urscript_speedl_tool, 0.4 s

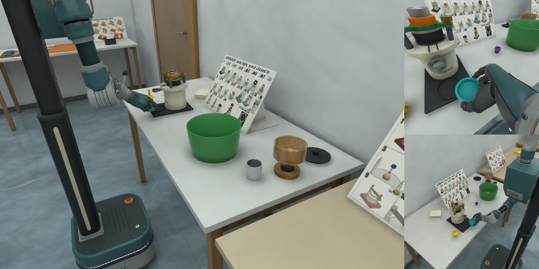R -297 539 1302, 22 80 55, 93 -1 -36, 43, tips 16 8 125, 14 87 125, 6 44 63, -10 43 56, -22 42 51. Base. Camera 1333, -2 48 88, 100 4 0

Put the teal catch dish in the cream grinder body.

speedl(in_tool([-0.014, 0.000, 0.018, -0.03, 0.00, 0.04]), a=5)
rq_move(181)
set_thumb([0.000, 0.000, 0.000])
set_index([0.000, 0.000, 0.000])
set_middle([0.000, 0.000, 0.000])
set_ring([0.000, 0.000, 0.000])
set_little([0.000, 0.000, 0.000])
set_base([0.000, 0.000, 0.000])
